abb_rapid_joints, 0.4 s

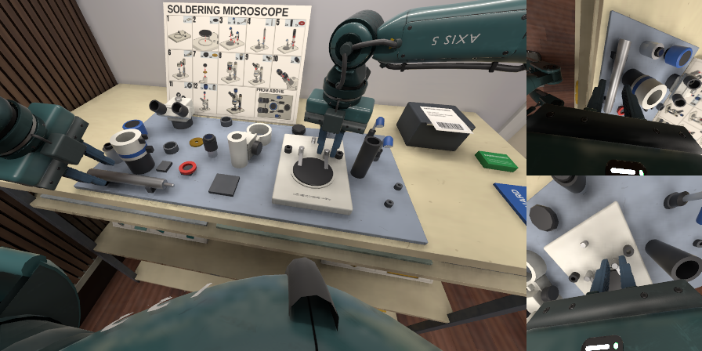R joints 117 20 -112 91 -69 79 -100, 480 -66 903, 7 -3 -100, -27 -96 1, 18. L joints 133 102 -107 142 -91 93 -50, 318 355 923, 42 0 -91, 91 -1 42, 30. Torso joints 255. Base. Head 10 46. Camera 109 14 1184, 68 12 -72, 17 -99 0
T_ROB_R: MoveAbsJ [117.2,19.9,-111.6,91.0,-68.7,78.9,-99.9], vmax, fine, tool0;
T_ROB_R: g_MoveTo 17.7;
T_ROB_L: MoveAbsJ [132.9,102.1,-106.6,142.4,-91.4,93.5,-49.9], vmax, fine, tool0;
T_ROB_L: g_MoveTo 29.8;
Set_torso [254.5];
Set_base [0.0,0.0,0.0];
Set_head [9.9,45.9];

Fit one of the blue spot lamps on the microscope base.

T_ROB_R: MoveAbsJ [118.2,19.9,-110.7,90.3,-67.8,80.4,-100.4], vmax, fine, tool0;
Set_base [-0.1,0.0,0.0];
Set_head [9.8,45.9];
